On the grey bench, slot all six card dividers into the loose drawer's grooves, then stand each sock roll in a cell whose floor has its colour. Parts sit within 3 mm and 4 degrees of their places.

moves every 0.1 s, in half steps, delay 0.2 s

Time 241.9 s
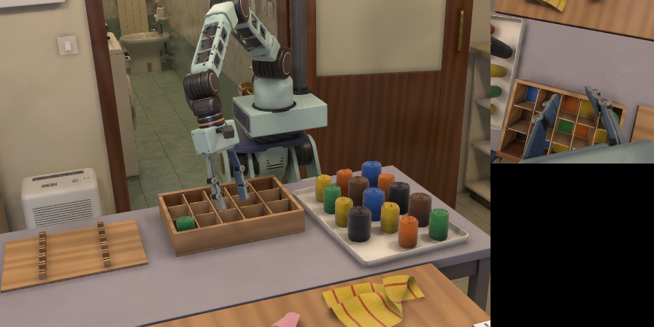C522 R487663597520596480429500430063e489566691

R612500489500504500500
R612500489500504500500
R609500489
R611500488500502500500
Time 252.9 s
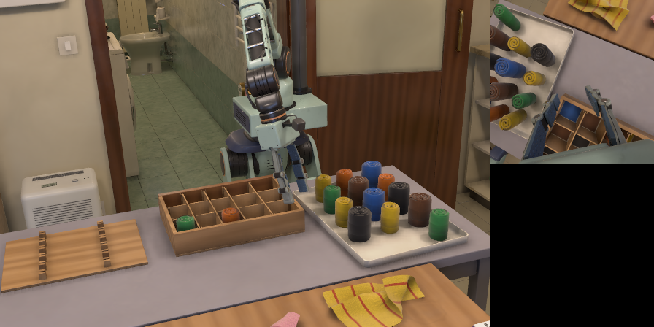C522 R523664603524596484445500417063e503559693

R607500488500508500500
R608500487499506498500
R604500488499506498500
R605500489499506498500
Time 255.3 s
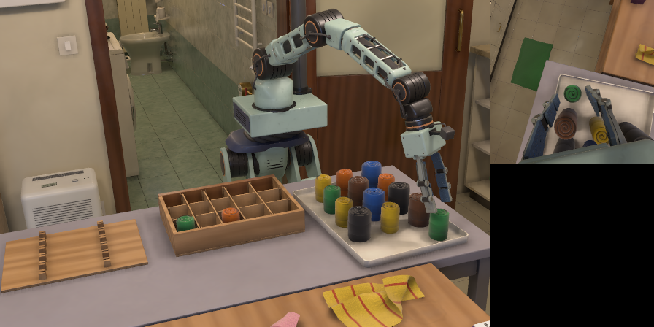C522 R609671594523595479431500427063e551581682

R500512500
R500508500
R500504500
hold
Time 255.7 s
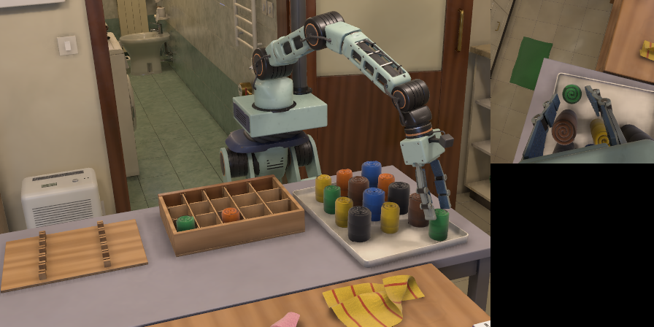C522 R609675594523595479431500427063e552583682

R500500500500502500478
hold
hold
hold
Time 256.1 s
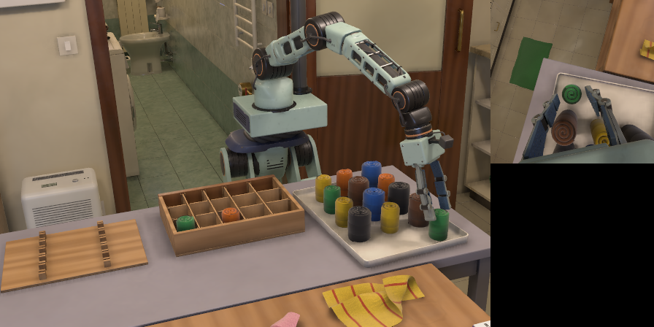C522 R609676594523595479431500428063e552583682

hold
hold
hold
hold
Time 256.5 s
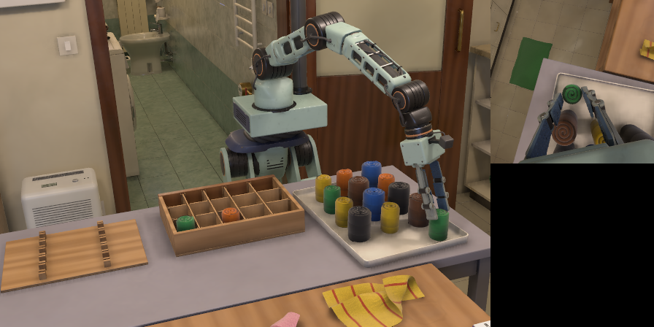C522 R609676594523595479431500428046e552583682

R500498500
R500484500
R500466500
R500438500
R498418501
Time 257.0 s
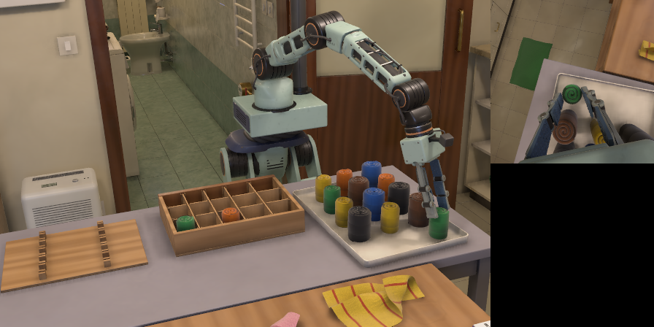C522 R609673594523595479431500428046e552583682

R488408503
R469418508503498501500
R439442513502496499500
R415470519500496500500
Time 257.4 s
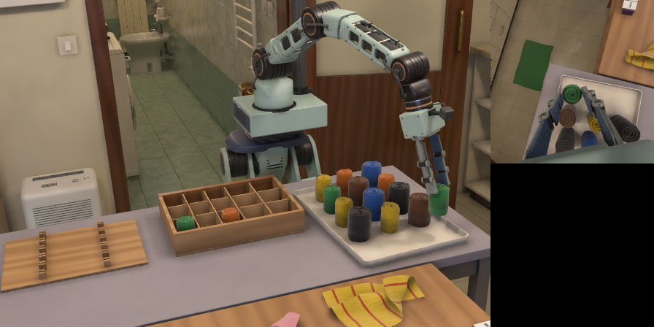C522 R607656595523595479431500428046e550576685

R397486521500496500500
R392494525501494502500
R390500526503492501500
R390500526502492499500
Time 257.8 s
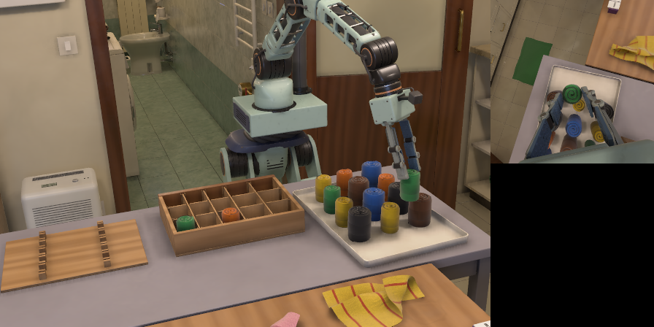C522 R588650599523595479433500425046e539563690

R390500526500494500500
R392500525501494502500
R392498525501492502500
R392500525501492502500
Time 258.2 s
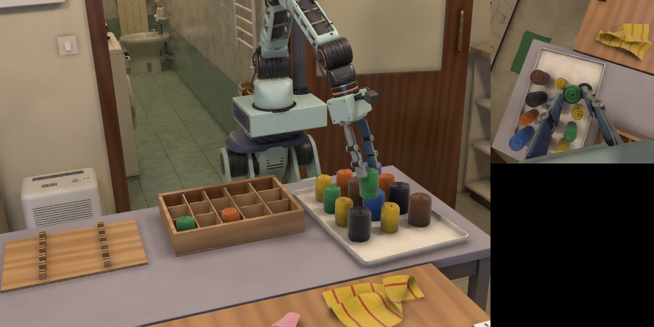C522 R567650604525595480437500422046e525554696

R390500526501494502500
R392500525502494499500
R389498524500494500500
R389500524500494500500
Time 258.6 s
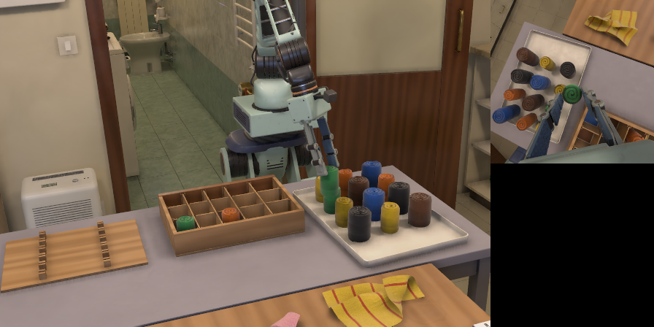C522 R541650610525595482442500419046e513549702

R393500526501492502500
R392500525501492502500
R392500525501494502500
R393500526500494500500
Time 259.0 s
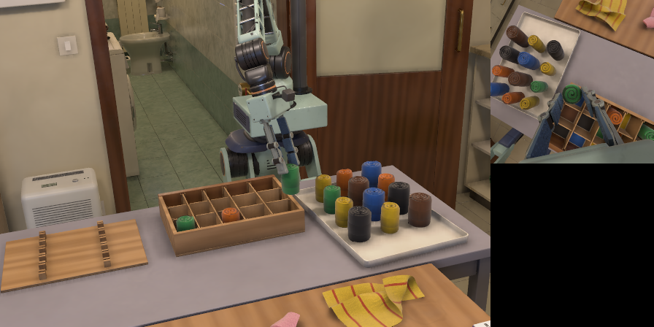C522 R517650616526595483447500415046e503547707

R390500526500494500500
R392502525500494500500
R401504524501496502500
R415504519501498502500
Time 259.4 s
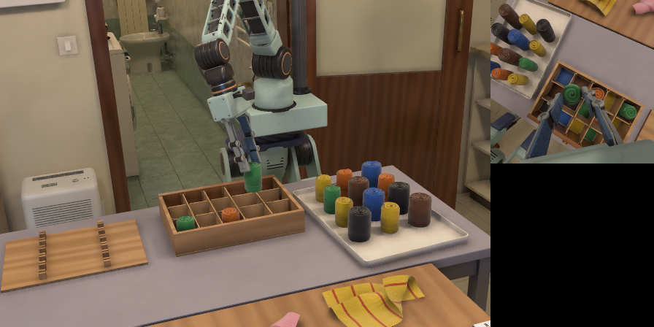C522 R493649621527595484451500413046e494548710

R439508513
R463512509
R483512504
R494510502
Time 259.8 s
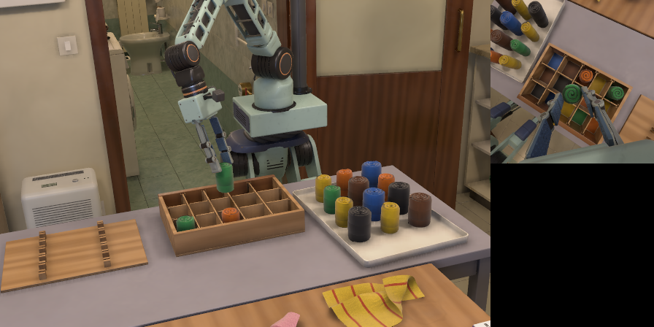C522 R477651625528595485452500412046e486550711

R500508500
R502504499
hold
hold
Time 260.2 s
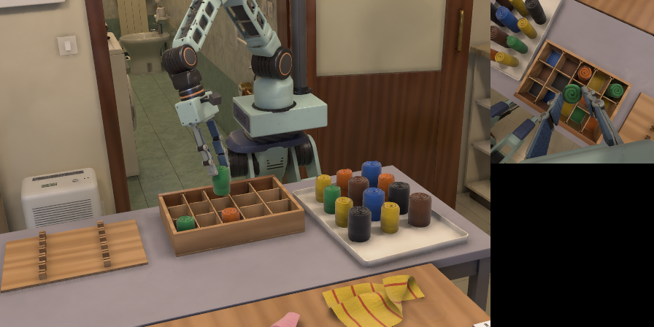C522 R475653626527595485452500412046e485551710

hold
R501514502
R499532503499500498500
R499552503
R499564503499500498500
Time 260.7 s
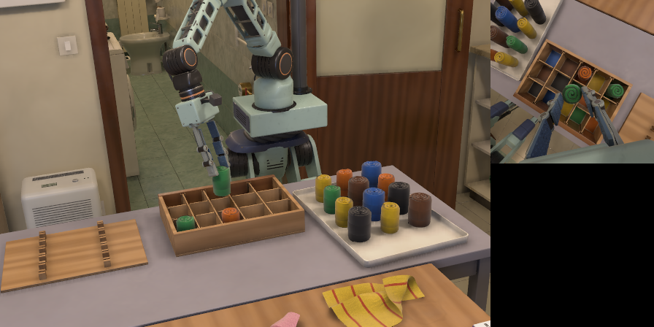C522 R475654626527595485452500412046e485551710

R500568500
R500560500
R500548500
R500532500
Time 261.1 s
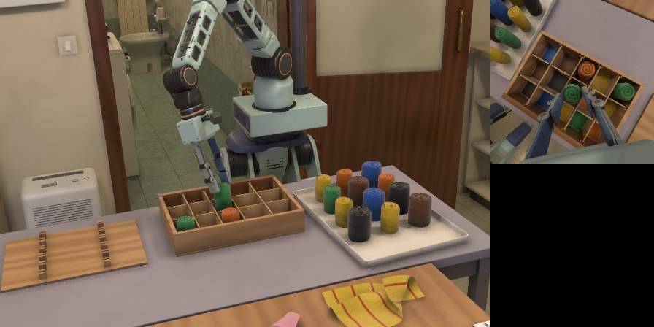C522 R475667626528595485452500412046e481555707

R500518500
R501512502
R501506502
R500506500
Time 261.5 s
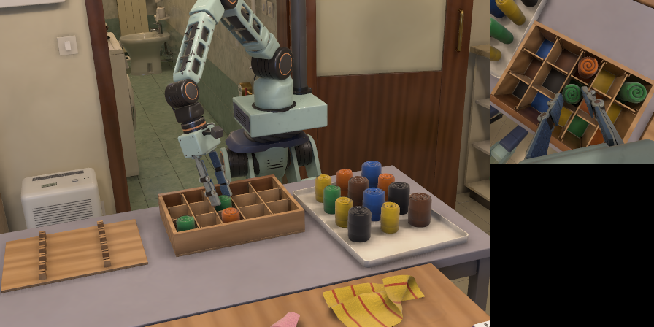C522 R475675626528595484452500412046e479558704

hold
hold
R500500500
hold
hold
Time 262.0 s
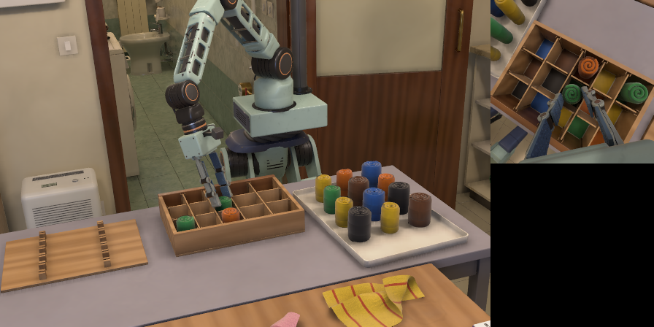C522 R475675626528595484452500412046e479559704

hold
R500500500500500500511
hold
hold
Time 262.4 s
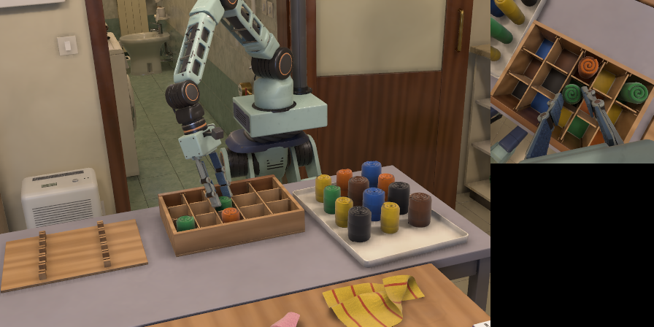C522 R475675626528595484452500412046e479559704

hold
hold
R500492500
R500480500500500500517
R508464497
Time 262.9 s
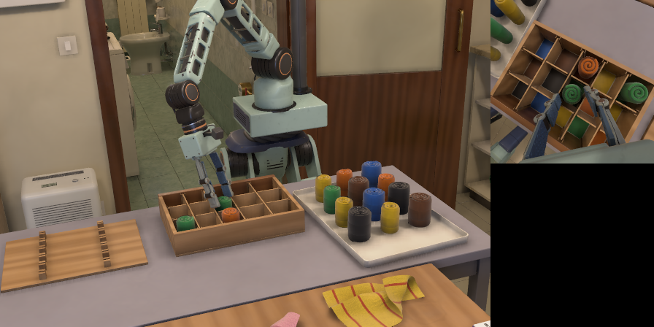C522 R475675626528595484452500412057e479559704

R522452493
R549458483501500502500
R576476474503500505500
R594492468505500508500
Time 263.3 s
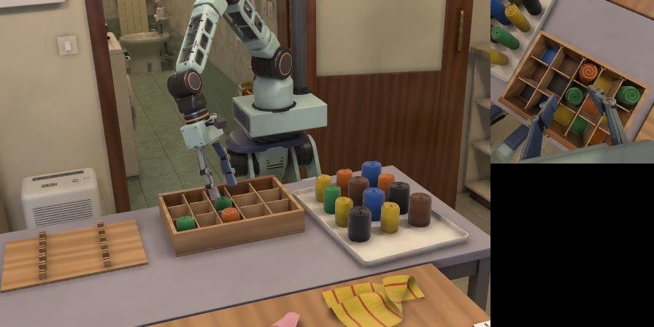C522 R479667625528595484452500412074e482555706

R598498468507500510500
R600498466507498510500
R598500468505500511500
R598502468505500511500
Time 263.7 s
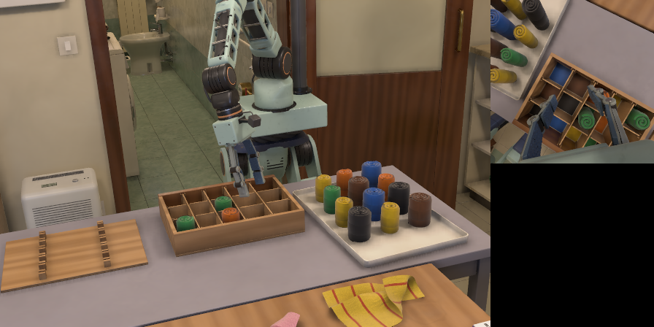C522 R499665618522597488452500412074e493554702

R598500468507500510500
R600502466507500510500
R600502466505500511500
R599500469505500511500
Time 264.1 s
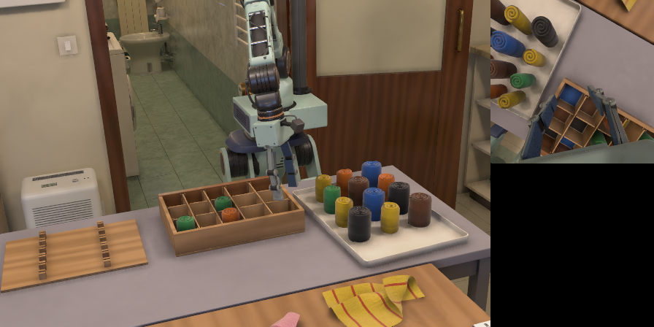C522 R518665612515599492452501412074e507556695

R599500469505500511500
R598502468505500511500
R598502468507500510500
R589504471504498507500
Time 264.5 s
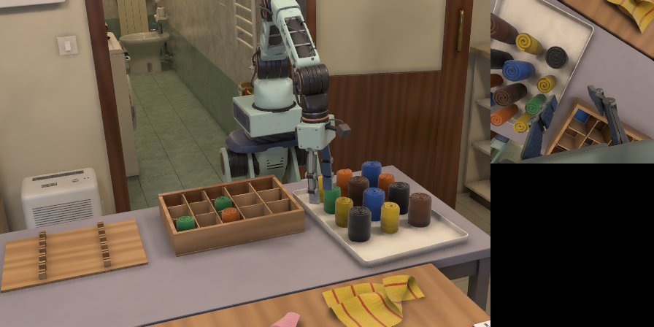C522 R542665604505600497452500412074e521564687

R571508478500498504500
R550510485
R528514489500500500500
R513514494
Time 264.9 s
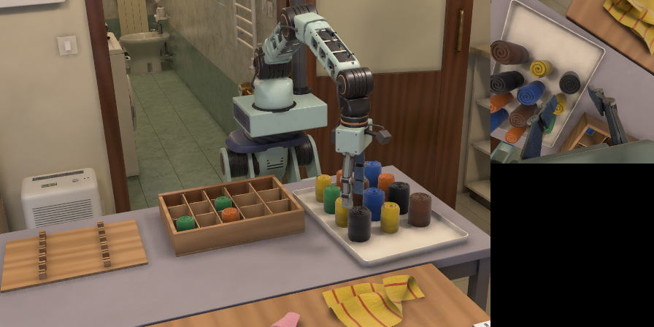C522 R560666598500600500453500412074e534576680

R505512497
R500506500
R500504500
hold
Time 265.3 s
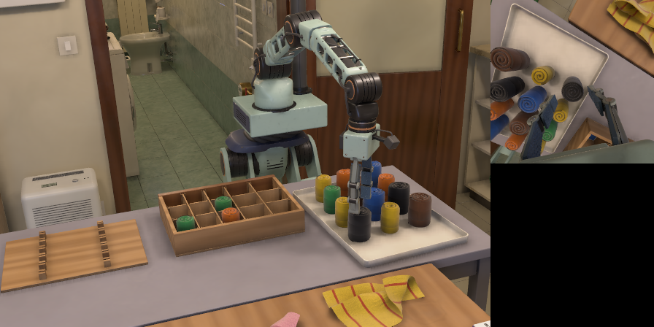C522 R562669597500600501452501412074e537580678

hold
hold
R499510498
R499522498
R499528498
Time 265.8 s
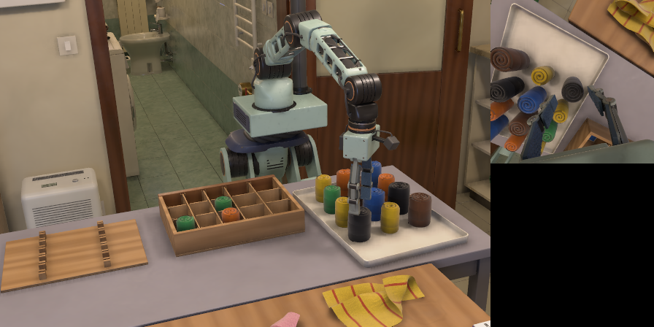C522 R562669597500600501452501412074e537580678

R499522498499500498500
R500516500
R500510500
R500506500
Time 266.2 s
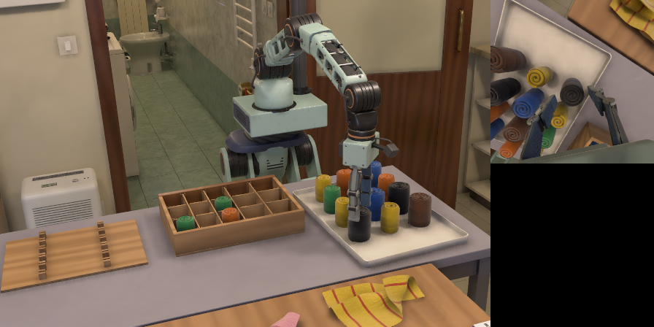C522 R562673596500600501452501412074e537582677

R500504500
hold
hold
R500500500500500500478
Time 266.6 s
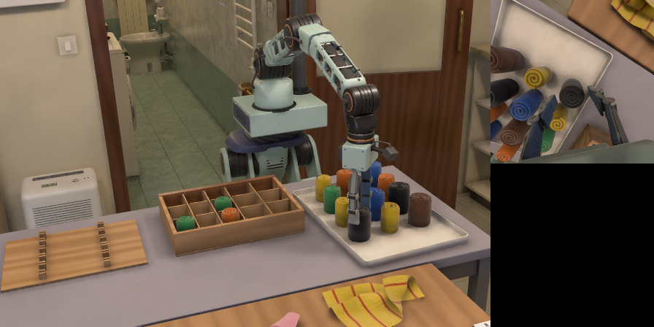C522 R562676596501600500452501412074e536582677

hold
hold
hold
hold
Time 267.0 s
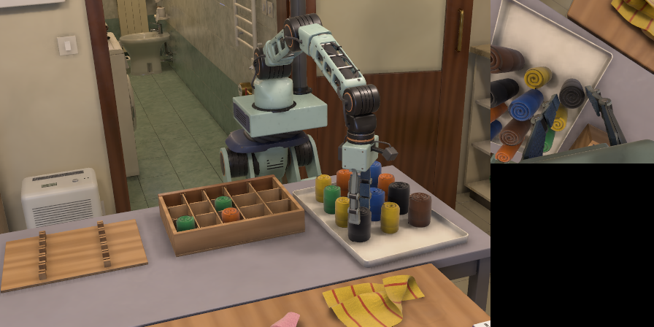C522 R562676596501600500452501412058e536582677

hold
R500492500
R500476500
R500450500
R500424500
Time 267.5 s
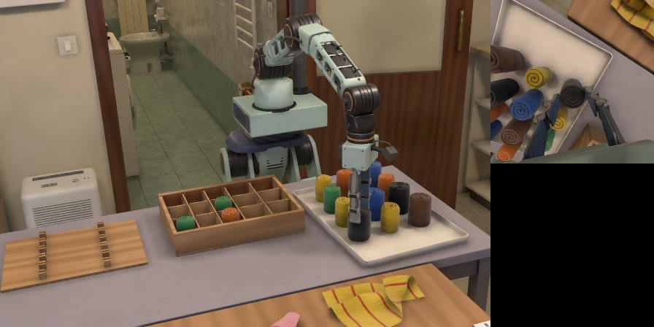C522 R562675596501600500452501412056e536582677

R492412503
R480414510
R458430520
R431458533
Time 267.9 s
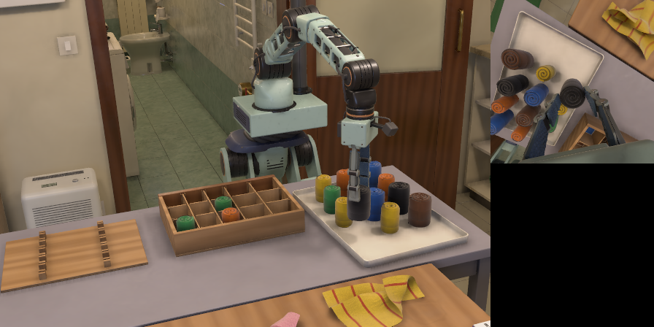C522 R562661597501600500452500412056e536577679

R407478541
R401492545
R399498546
R400500548
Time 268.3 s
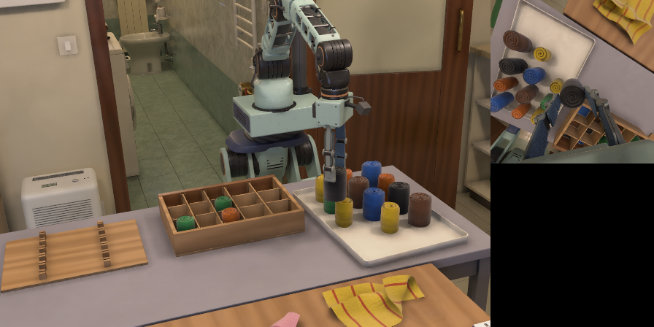C522 R545650605501600500452500412056e528564687

R398498549
R400498548501500502500
R399500546
R397500547
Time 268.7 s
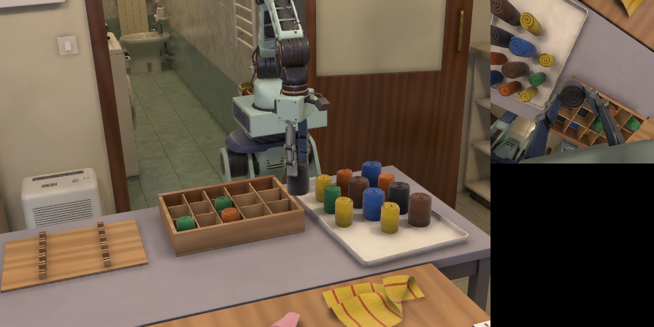C522 R526650614501600499453500412056e517553697

R405500545
R411502543
R429504534
R455510522
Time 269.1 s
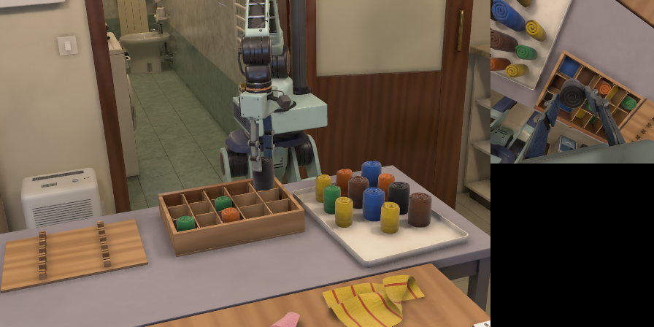C522 R502650625501600500453500412056e509547705

R476512511
R491512504
R498508501
R500506500
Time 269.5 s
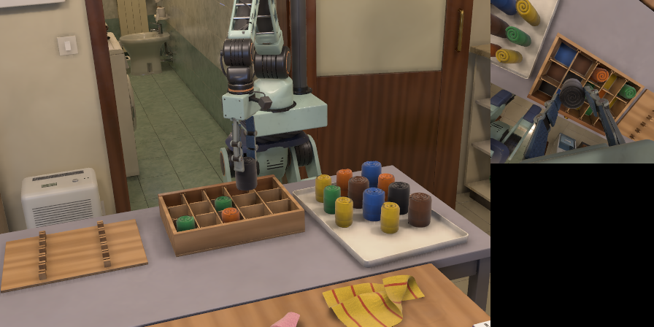C522 R493652630501600500453500412056e506546708

hold
hold
hold
R500514500
R497530499
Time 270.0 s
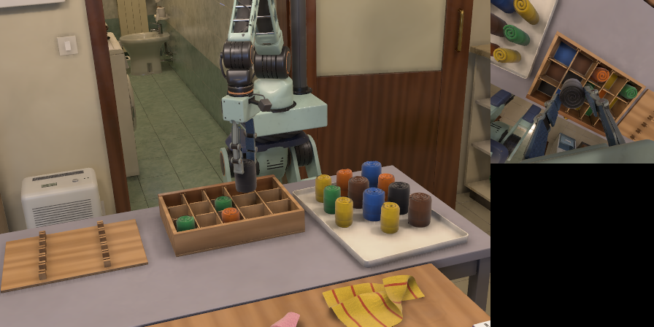C522 R493654630500600500453500412056e506546707

R497550499
R500564500
R500568500
R500562500
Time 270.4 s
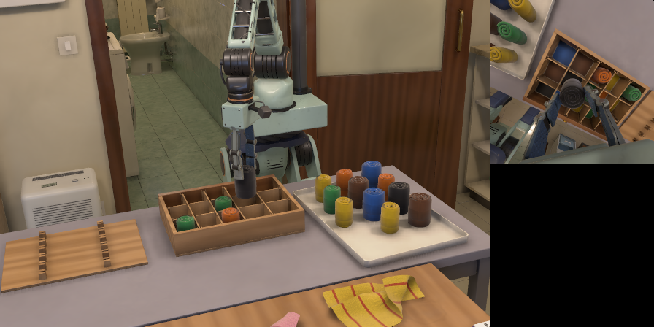C522 R493660629500600500453500412056e505548705

R501546502
R501530502
R500518500
R500512500
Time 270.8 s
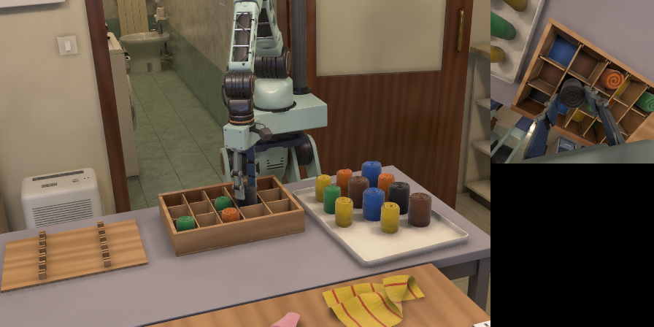C522 R493673630500600500453501412056e504552700

R500506500
hold
hold
R500500500
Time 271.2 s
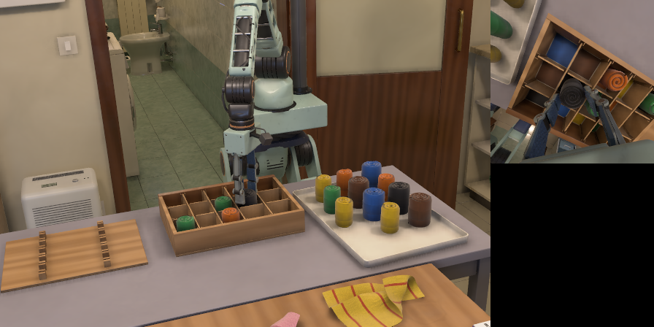C522 R493675630500600500453500412056e503553698

hold
hold
hold
R500500500500500500511
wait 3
R500496500
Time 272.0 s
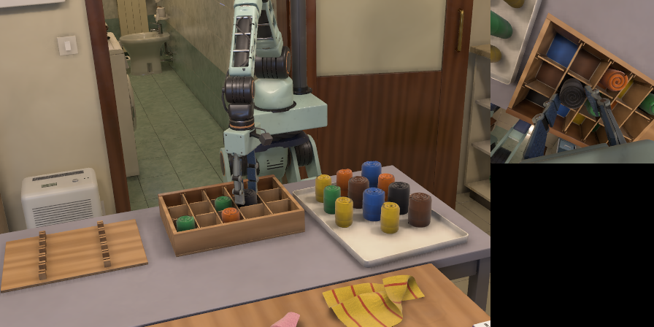C522 R493676630500600500453500412066e503553699

R502486499
R505470497500500500496
R516454495
R534450490
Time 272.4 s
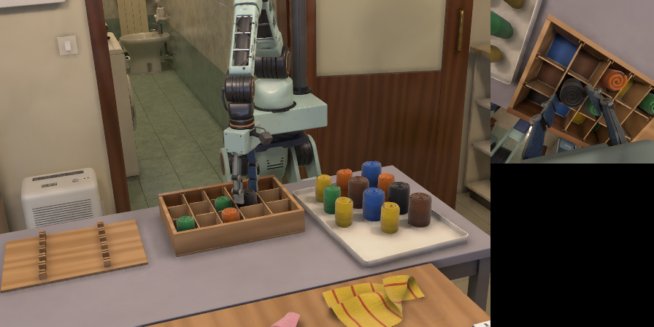C522 R493674630500600500453500412068e504553699

R565462482
R587480477
R599494472
R601500473
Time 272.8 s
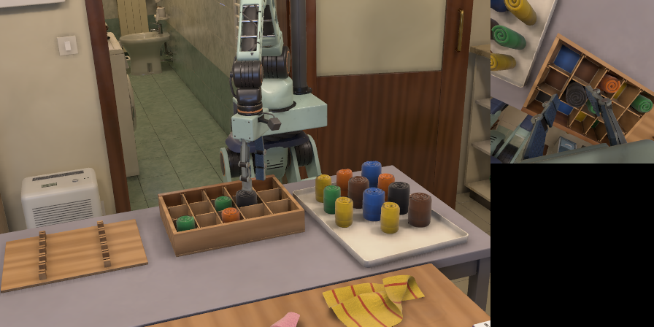C522 R501665627500600500453500412064e508550702

R605502470
R603500472
R603500472
R603500472
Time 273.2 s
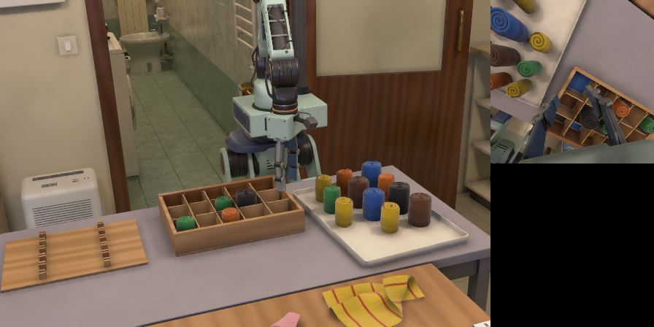C522 R522664621500600500453500412064e516553697

R601502473
R603502472
R600502471
R603500472
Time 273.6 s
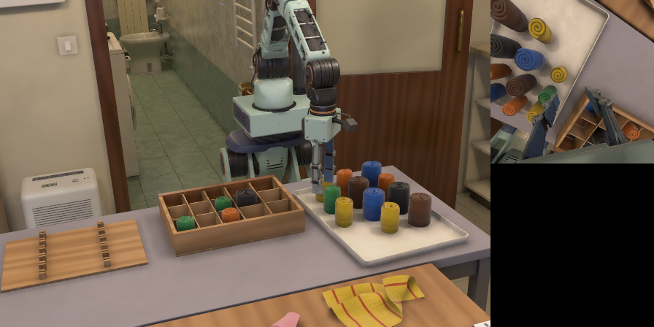C522 R542664616500600500453500412064e526558692

R603500472
R599502472
R585506476
R567510483
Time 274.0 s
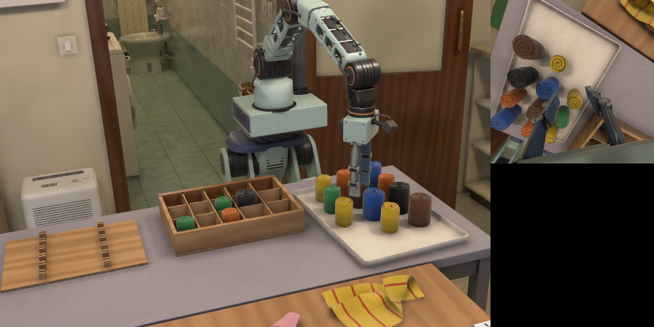C522 R567664609500600501453500412064e537568686

R543514489
R522514493
R507512496
R502508499
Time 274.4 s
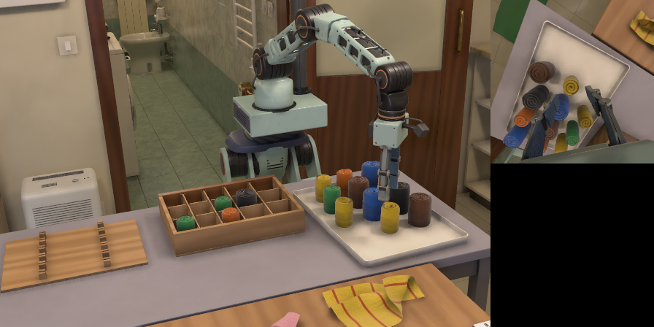C522 R582666605500600501452500412064e546578682

R500506500
hold
hold
hold
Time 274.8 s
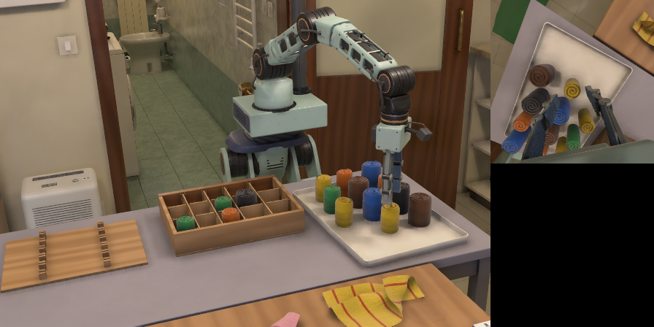C522 R583668604500600500452500412064e546580681

R500514500
R500526500
R500532500
R499526498
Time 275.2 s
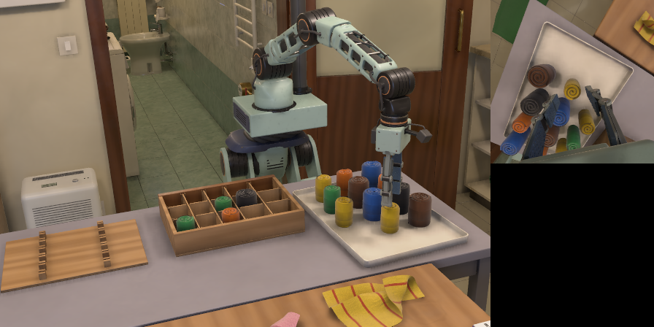C522 R583670604500600500452500412064e546580681

R498520501
R500512500
R500506500
R500504500
